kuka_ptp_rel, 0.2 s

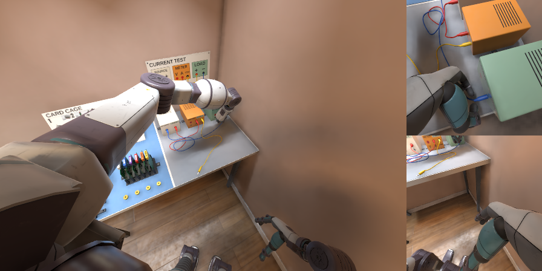R joints -30 13 10 134 40 -81 13, 230 -201 -22, -35 45 -82, 93 4 -37, 119, tips 21 -14 152, 30 130 154, 6 130 154. L joints 85 17 -107 57 -104 64 16, 883 110 48, 67 -21 -72, 55 -51 66, 11, tips 23 -36 133, 26 -81 135, 9 -55 89. Torso joints 568. Base. Head 19 49. Camera 101 24 723, 62 21 -76, 32 -95 0

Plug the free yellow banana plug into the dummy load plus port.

R: PTP_REL {A1 -0.12, A2 -0.04, A3 -0.01, A4 0.10, A5 -0.07, A6 0.06, A7 -0.02}
L: PTP_REL {A1 1.13, A2 2.41, A3 -0.56, A4 6.30, A5 -1.30, A6 0.89, A7 3.95}
L: GRIP(10.3)
L: SET_thumb({thumb_x 1.0, thumb_y -0.2, thumb_z 0.2})
L: SET_middle({middle_x 0.0, middle_y 0.5, middle_z 1.0})
